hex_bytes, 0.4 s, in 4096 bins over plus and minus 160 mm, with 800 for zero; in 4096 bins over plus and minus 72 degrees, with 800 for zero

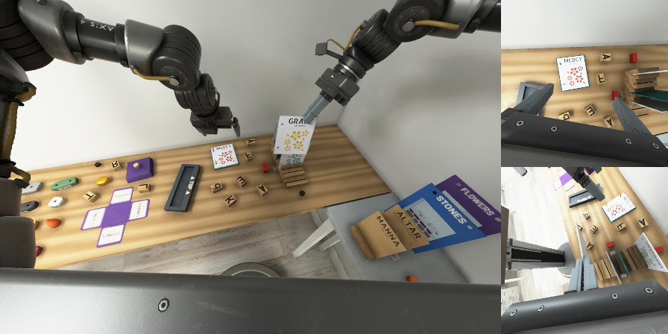R 160 289 392, -54 81 -21, -4 22 97, 2. L -103 392 447, 11 92 38, 99 -7 -10, 110. Base. Camera 1402, 0 80 60, 100 0 0

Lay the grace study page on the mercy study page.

9EB93A95D89587399BFFF7AC8CD554789926929000800800800
